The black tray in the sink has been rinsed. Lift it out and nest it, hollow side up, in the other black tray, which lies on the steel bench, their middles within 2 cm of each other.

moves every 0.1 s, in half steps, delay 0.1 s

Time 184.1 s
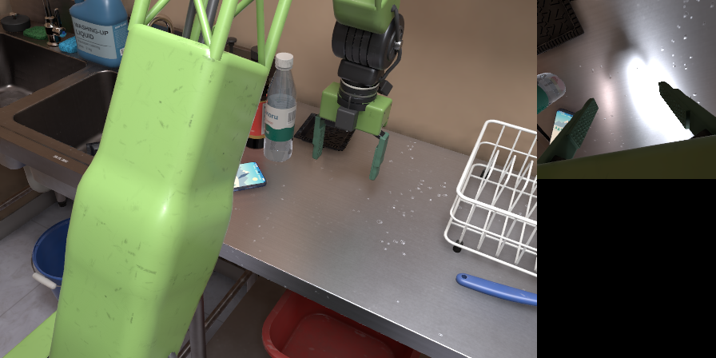C539 R542640433500600500586500450104e509478382

hold
B500503498
B500510492
B500519484
B499529475
B498538468
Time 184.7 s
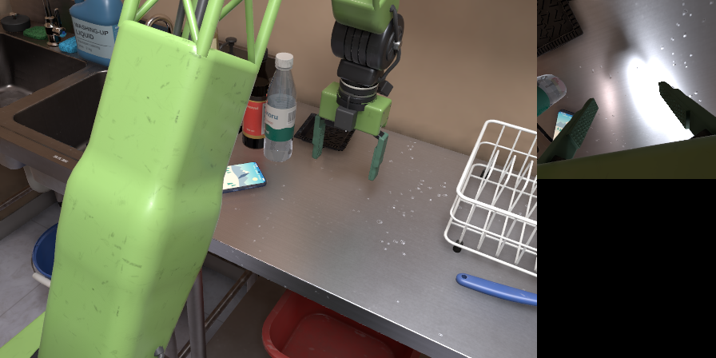C539 R541640433500600500585500447104e507478382

B498546462
B496553457
B493558452
B491562448
B488564446
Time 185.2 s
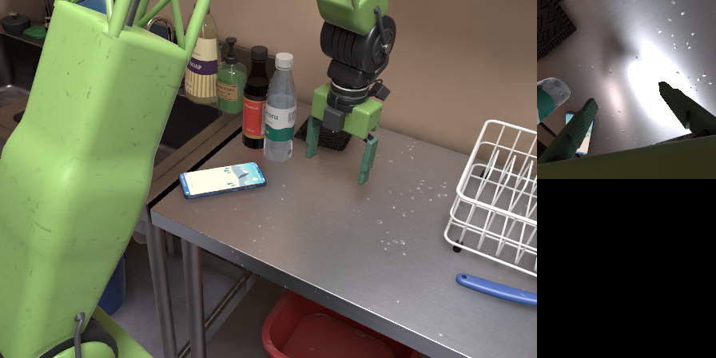C539 R537640431500600500575500434104e496478386

B485564446
B483562447
B481560448
B480555451
B480549455
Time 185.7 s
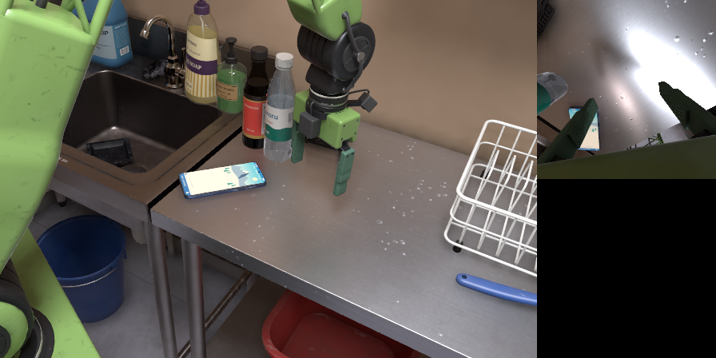C539 R527640424500600500560500420104e478478389

B481543460
B482536466
B485527474
B489519482
B494511489
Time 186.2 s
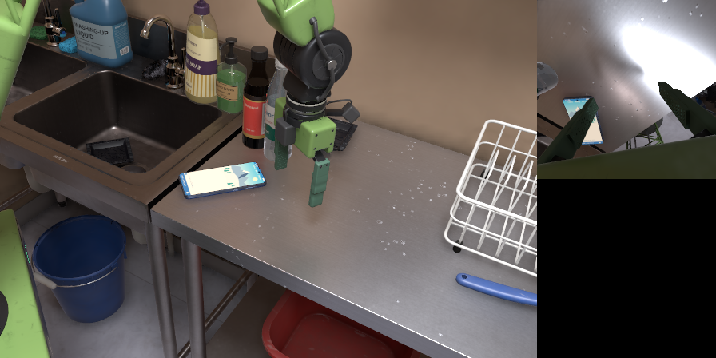C539 R518640418500600500549500413104e465478389

B497504496
B497504500
B494511501
B488519500
B484526500
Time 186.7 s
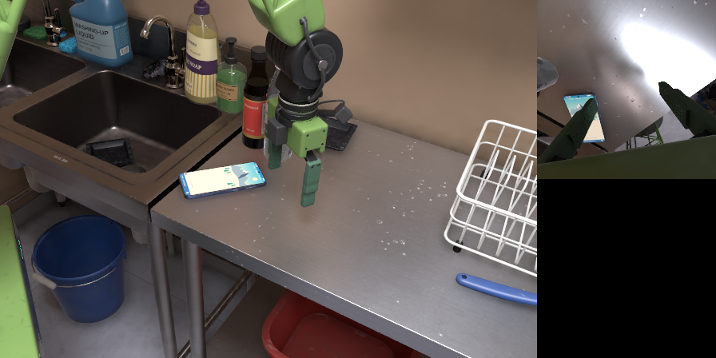C539 R514640419500600500548500412104e461478391

B481532500
B477537500
B474542499
B471546499
B469550499
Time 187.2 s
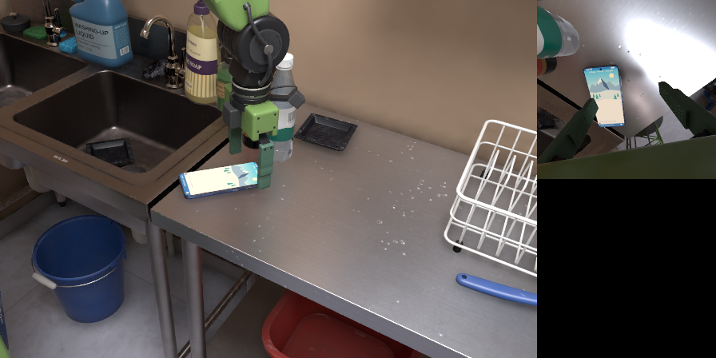C539 R495640430500600500548500412104e442478401

B467554500
B465556500
B464558500
B464559499
B463560499
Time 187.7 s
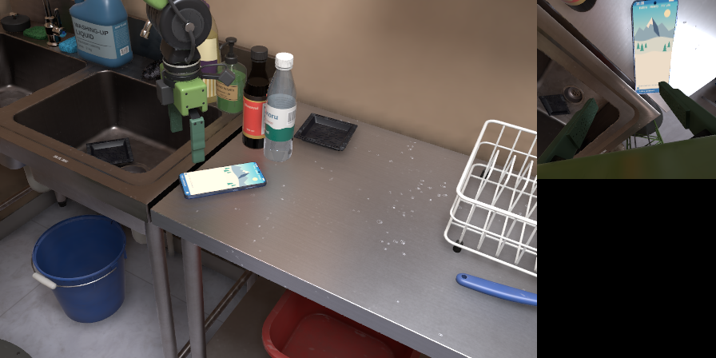C539 R467640446500600500548500412104e412478418

B463559499
B464558500
B465556500
B467554500
B469550499
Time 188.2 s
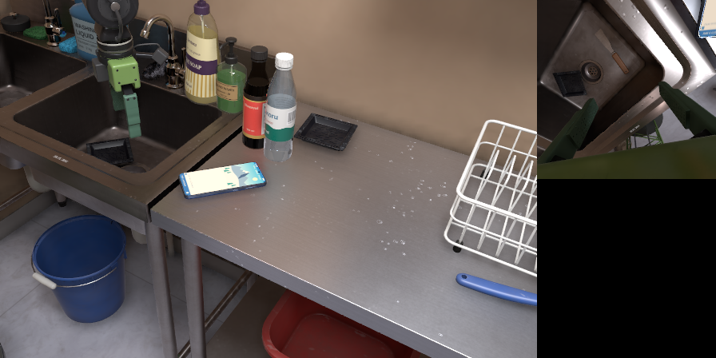C539 R431640466500600500548500412104e379478437

B471546499
B474541500
B477536500
B482531500
B485524500
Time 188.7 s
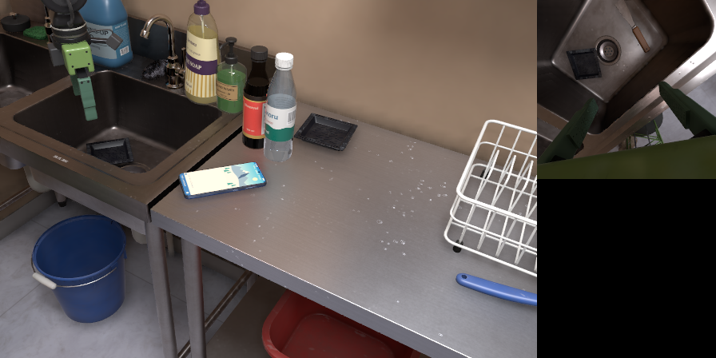C539 R407639479500600500547500412104e354478451

B488517500
B493512500
hold
hold
hold
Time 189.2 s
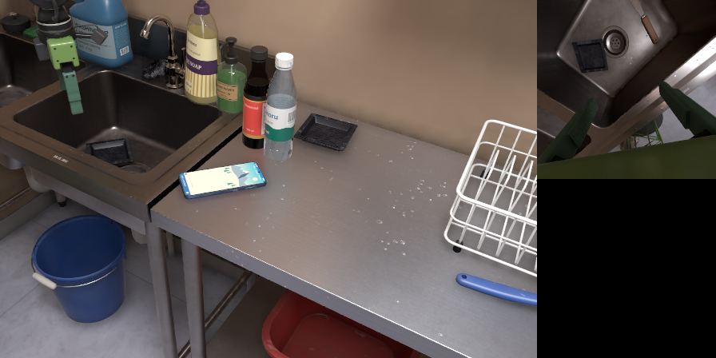C539 R400640483500600500547500412104e345478457

hold
hold
R503514506500500500460
R504532513500502500460
R506558524500504500460
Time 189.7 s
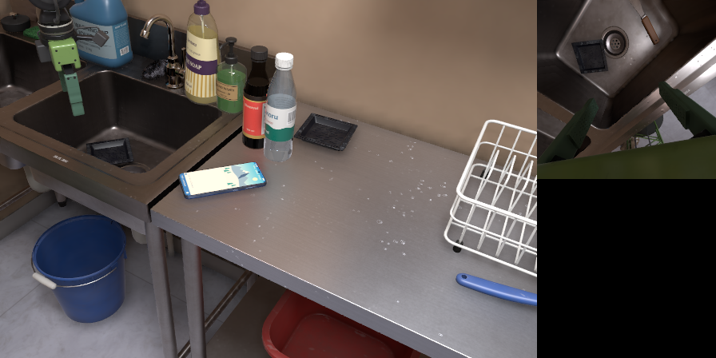C539 R400642484500600500547500412100e346479457

R508578534500506500460
R512596541500508500460
R510600543500510500465
R510600546500510500500
R512600544501510499500
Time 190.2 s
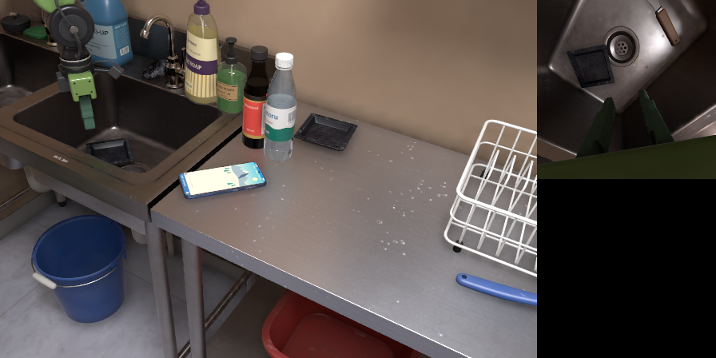C539 R402663493500600500542500409038e363493471

R510600543501510499500
R510596540500508500500
R509582536500506500500
R508566528
R504544518
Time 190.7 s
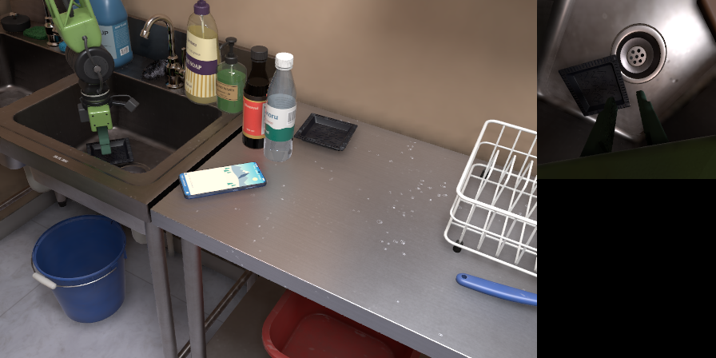C539 R405691505499600499534500406032e379514488

R503526511
R500510506
hold
hold
hold
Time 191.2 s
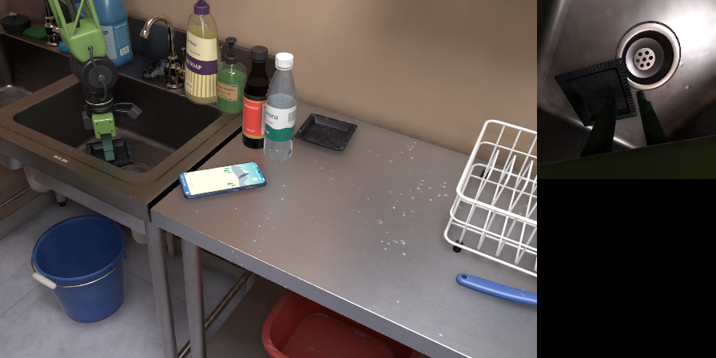C539 R406696508500600500534500406032e383520493

R501506499
R501514499
R501524499
R500530500501500499500
R500530500
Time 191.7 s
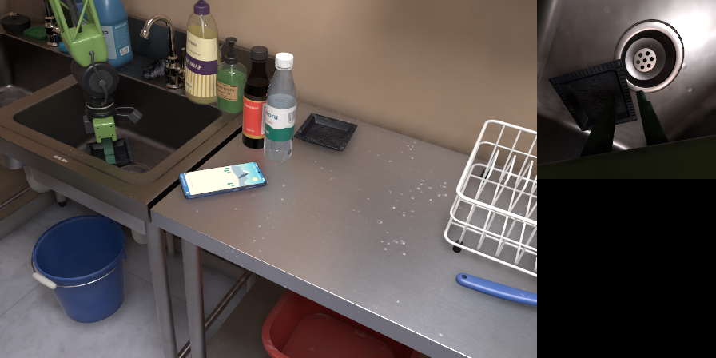C539 R406699507500600500534500406032e385523494

R500526500
R500516500
R500510500
hold
hold
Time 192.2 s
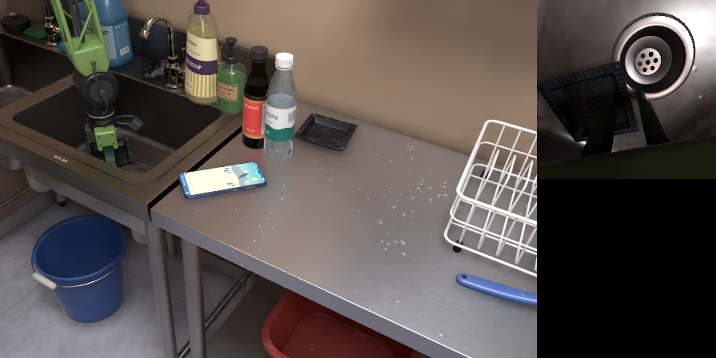C539 R406705507500600500534500406032e388527496

R500500500500500500468
hold
hold
hold
hold
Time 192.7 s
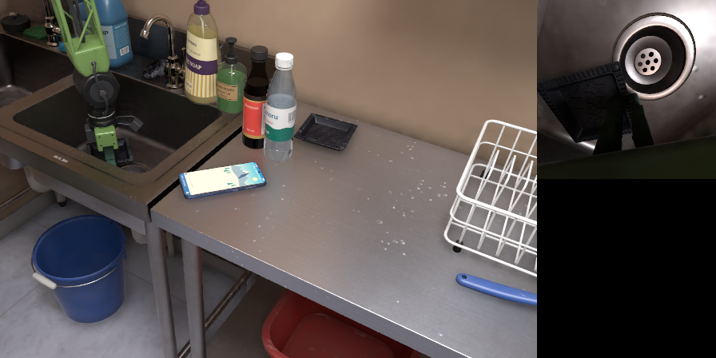C539 R406705507500600500534500406013e388528496

hold
hold
R500494500
R501484499
R503468497
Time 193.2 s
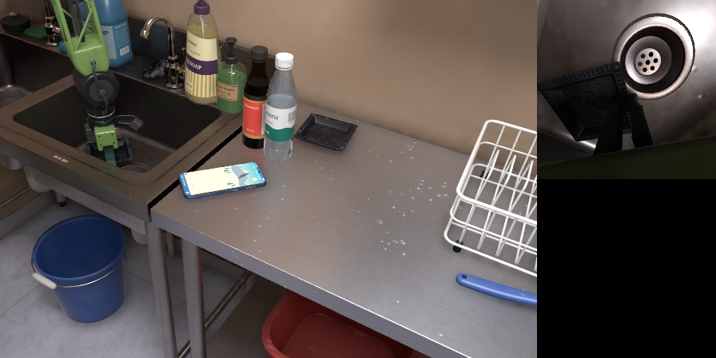C539 R406704507500600500534500406012e388527495

R504454493
R515438481
R526428469
R536420457500498500500
R544416450500496500500
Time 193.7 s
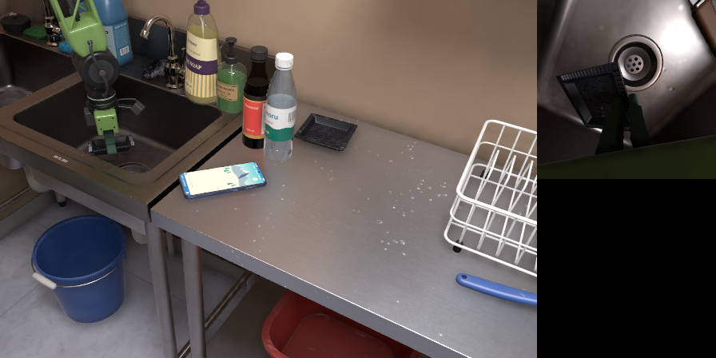C539 R410688502500600500534500406010e382516487

R549416445500488500500
R551418446500480500500
R554418446499474501500
R555418448497470500500
R558418453499468499500
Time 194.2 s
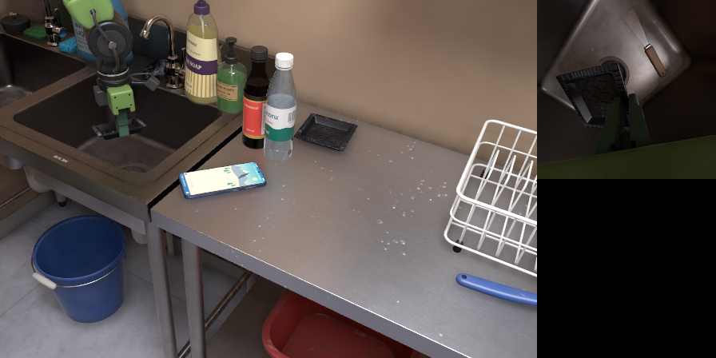C539 R425665488500600500550500413010e375501467

R560418456500466500500
R563418459500468500500
R562422463500472500500
R554430470500480500500
R547444477500486500500
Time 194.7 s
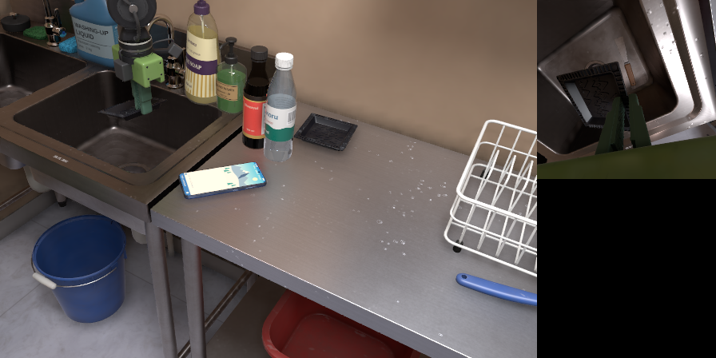C539 R441643476500600500573500431010e370492453

R534462484500492500500
R520478492500496500500
R509490497
hold
hold
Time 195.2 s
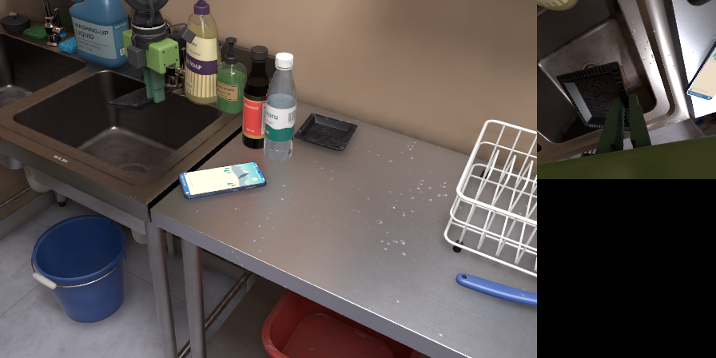C539 R448635473500600500576500435010e369491450

hold
B502497499
B507489495
B514478489
B521467484
B527458481
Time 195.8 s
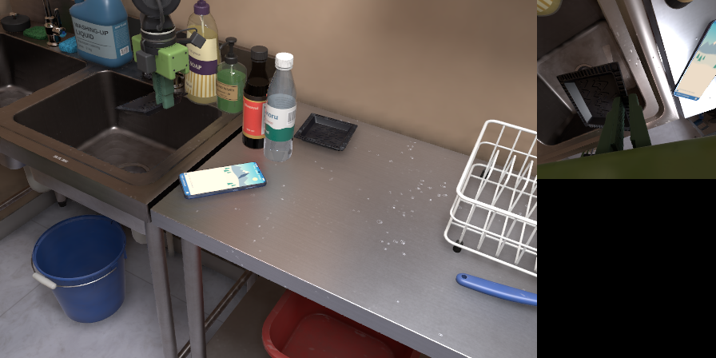C539 R456635465500600500575500434010e374491445

B531453478
B534450476
B535451475
B535453477
B532458479
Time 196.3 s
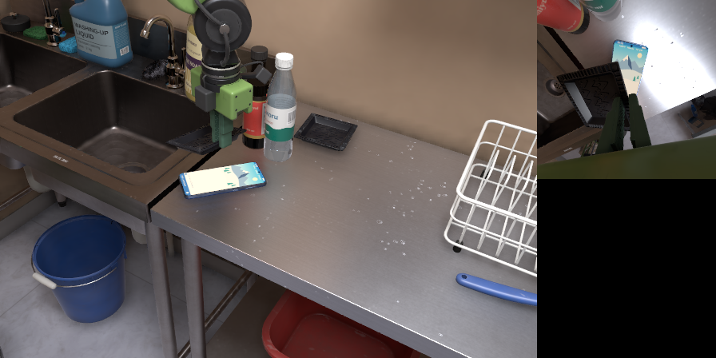C539 R487635433500600500569500427010e403491420

B528466482
B521475486
B513484492
hold
hold
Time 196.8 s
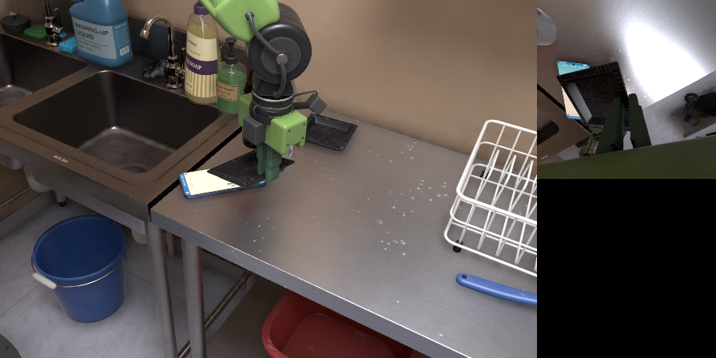C539 R506635413500600501565501424010e424491402

hold
hold
hold
hold
R513498496
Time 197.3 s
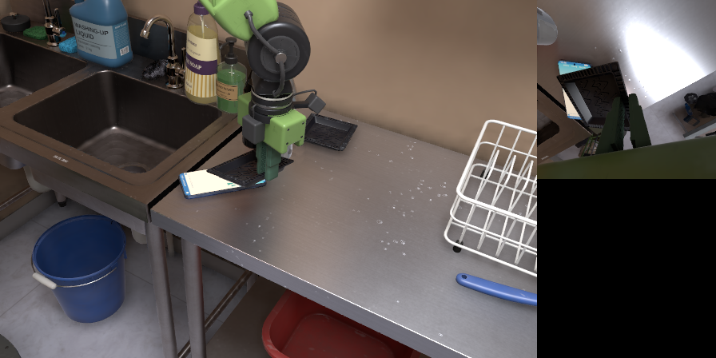C539 R505635413500600500565500424010e424491403

R528498492500498500500
R557496493500496500500
R582494499500492500500
R599498514500490500500
R603500529500488500500
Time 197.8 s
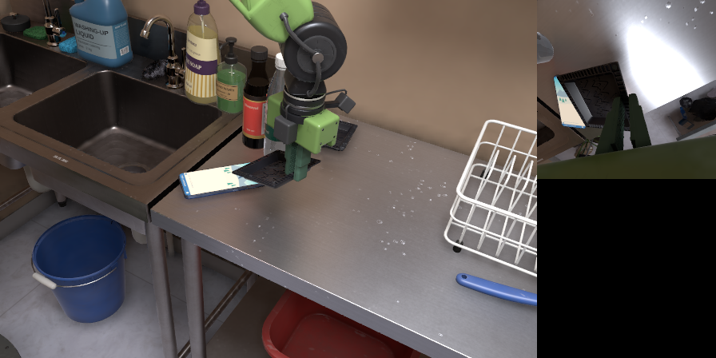C539 R517634412499600500567500426010e430496402

R599502546500486497500
R595504559500484497500
R586504573501484499500
R580508581500482500500
R572510587500482500500
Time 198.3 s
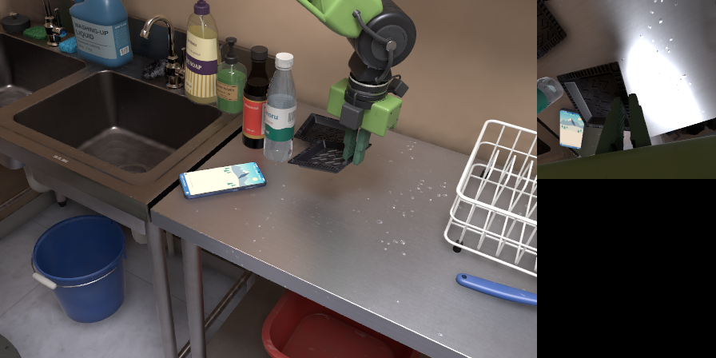C539 R545635428499600500578501437010e446511410

R563512592503482500500
R551514597507484507500
R540518603511484514500
R522524607515484522500
R503524605515486524500
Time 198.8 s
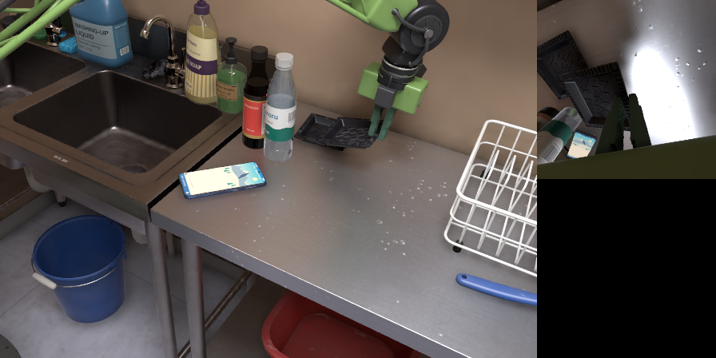C539 R560639455491599505587510451010e460531424

R485524592514490523500
R470524576512492519500
R462518550510496513500
R462518533505498509500
R473512518503498506500
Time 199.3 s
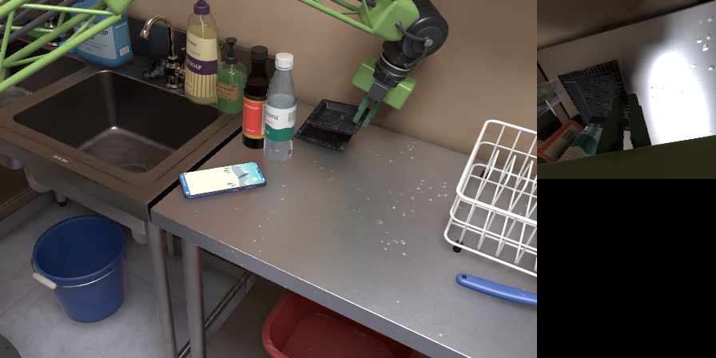C539 R553645475474596513587529460010e466545434

R483506508501498504500
R490502501
hold
R500498500
hold
R500500500
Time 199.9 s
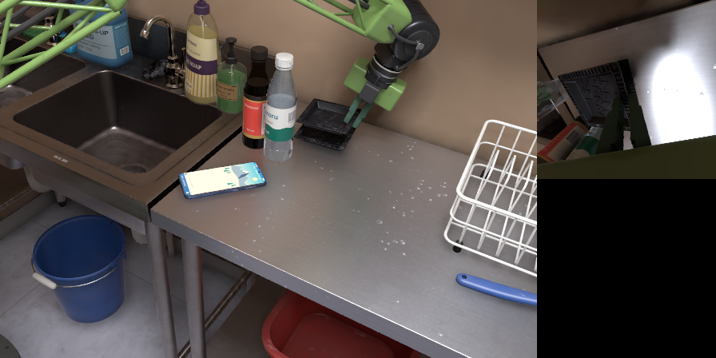C539 R550646477471595514586532461010e465544435

R497506497501500501500
R497514494
R499522496501500501500
R499526499501500504500
R499522499
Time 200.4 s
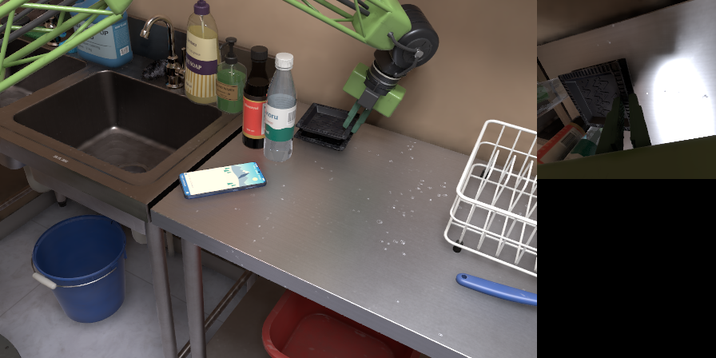C539 R549650476470594514586533461010e466545435

R500516500
R499506501
R500506500
hold
hold
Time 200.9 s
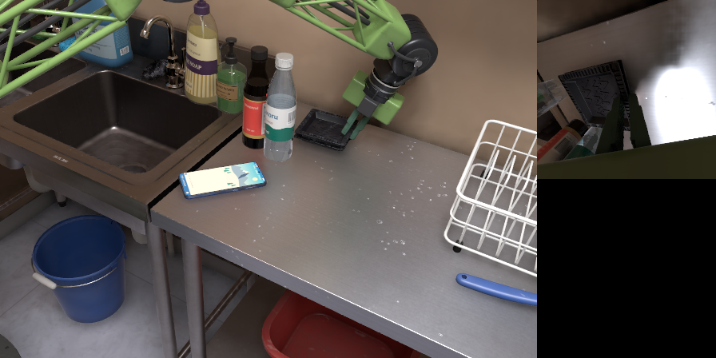C539 R549653476469594515586534461010e468548435

hold
hold
hold
R499498501
hold
R499500501
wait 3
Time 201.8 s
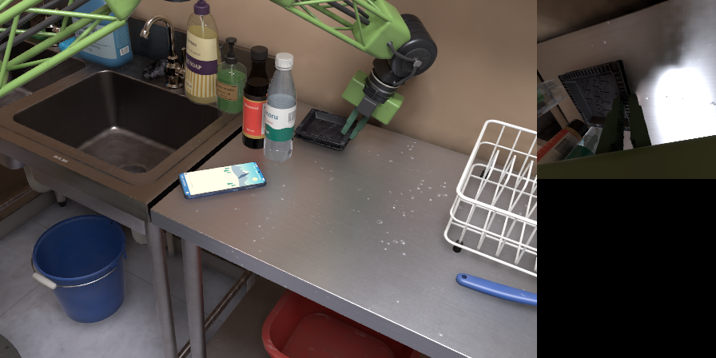C539 R549653476469594515586534461010e467548435

R500500500500500500512
hold
hold
hold
R501496499
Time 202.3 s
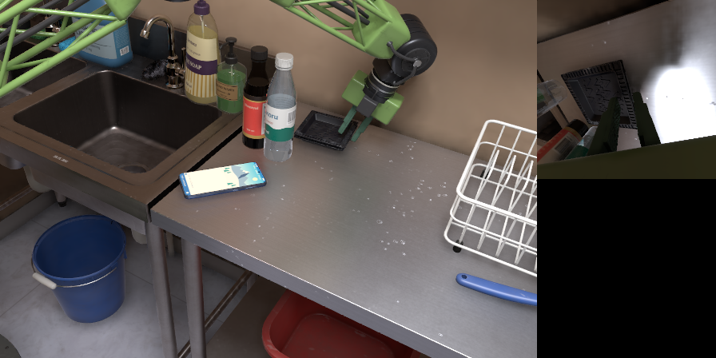C539 R549653476469594515586534461022e467548435

R503488497
R504476493
R506462489
R503448480500500500540
R499436470500500500540
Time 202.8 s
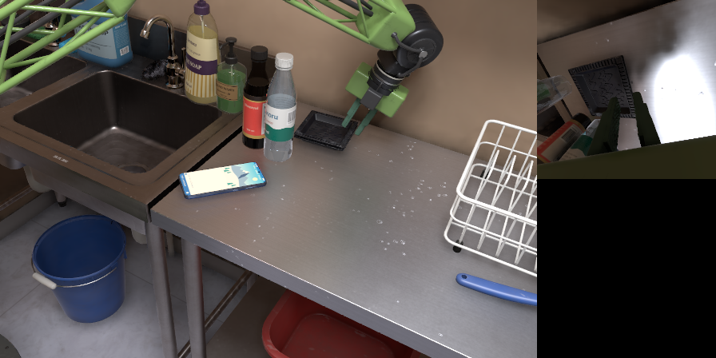C539 R550648475469594515586534461022e467546434

R497434465500500500540
R495440466500500500536
R492456472
R495472480
R499486490
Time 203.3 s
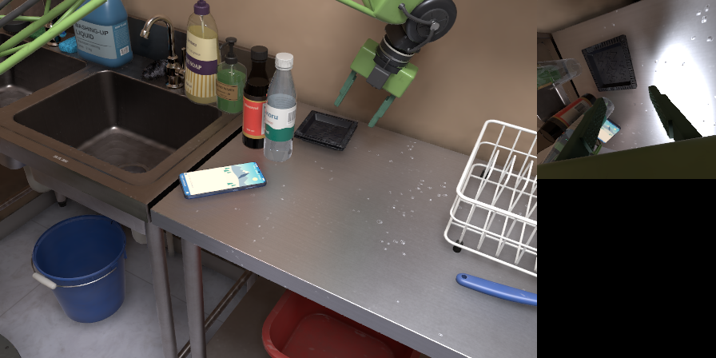C539 R549632467469594515586534461070e463536428

R500496497
hold
hold
hold
hold
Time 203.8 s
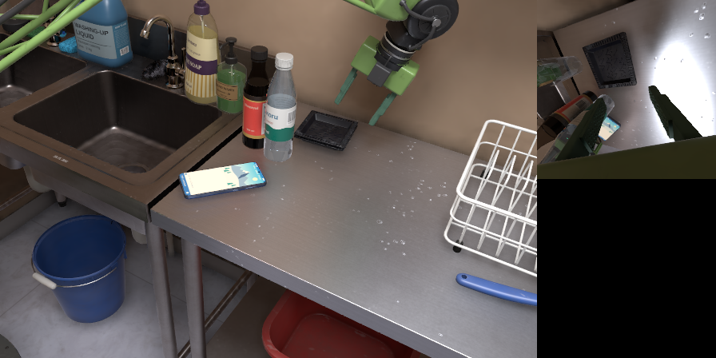C539 R549630465469594515586534461070e462535427

hold
hold
hold
hold
hold
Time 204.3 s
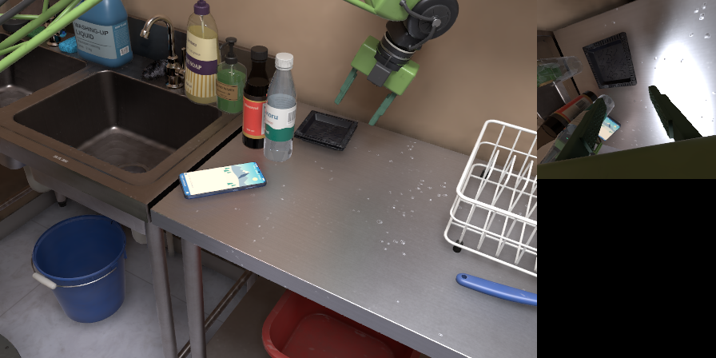C539 R549630465469594515586534461070e462535427

done
